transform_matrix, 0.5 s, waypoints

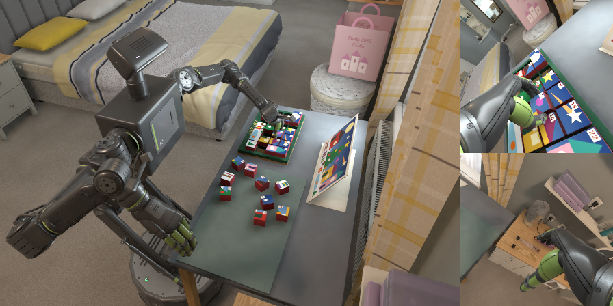R 351 -409 1177, 0 -1 -100, 100 0 0, 96, tips 15 -12 123, 21 106 124, 4 106 125, -13 107 122, -28 104 102. L 394 478 829, 0 1 -100, -1 -100 -1, 41, tips 16 -19 124, 24 -74 125, 6 -74 125, -10 -43 56, -22 -42 51. Base. Camera 692 -801 1909, -29 67 -68, 93 36 -4
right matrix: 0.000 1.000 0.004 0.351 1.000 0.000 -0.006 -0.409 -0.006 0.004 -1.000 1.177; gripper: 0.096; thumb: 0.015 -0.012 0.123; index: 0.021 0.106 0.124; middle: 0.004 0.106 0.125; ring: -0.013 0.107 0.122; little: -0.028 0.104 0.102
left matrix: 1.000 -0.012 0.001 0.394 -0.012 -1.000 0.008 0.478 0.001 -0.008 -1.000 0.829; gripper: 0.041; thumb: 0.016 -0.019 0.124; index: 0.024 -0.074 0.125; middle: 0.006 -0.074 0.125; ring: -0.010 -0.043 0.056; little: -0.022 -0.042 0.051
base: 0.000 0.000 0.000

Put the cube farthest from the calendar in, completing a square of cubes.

right matrix: 0.000 1.000 -0.001 0.352 1.000 0.000 0.001 -0.410 0.001 -0.001 -1.000 1.176
left matrix: 1.000 -0.011 0.001 0.394 -0.011 -1.000 0.009 0.478 0.001 -0.009 -1.000 0.829; gripper: 0.048; thumb: 0.016 -0.015 0.124; index: 0.024 -0.078 0.125; middle: 0.007 -0.078 0.125; little: -0.021 -0.041 0.052
base: 0.000 -0.001 0.000
